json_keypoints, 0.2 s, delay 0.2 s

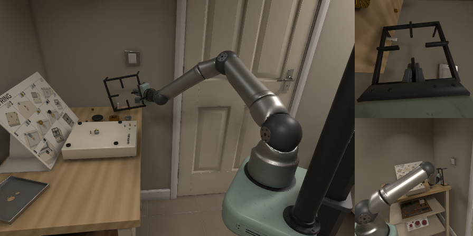R 815 -252 132, 95 -28 -15, 19 11 98, 8. Base. Camera 25 686 582, 43 -78 -45, -87 -50 4
{"arm": {"points": [701.4, -217.7, 149.3, 812.5, -253.3, 117.9, 817.7, -250.1, 145.2]}, "base": [0.0, 0.0, 0.000]}

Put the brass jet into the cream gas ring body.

{"arm": {"points": [674.6, -232.0, 149.7, 786.8, -267.1, 123.7, 790.3, -264.9, 143.2]}}
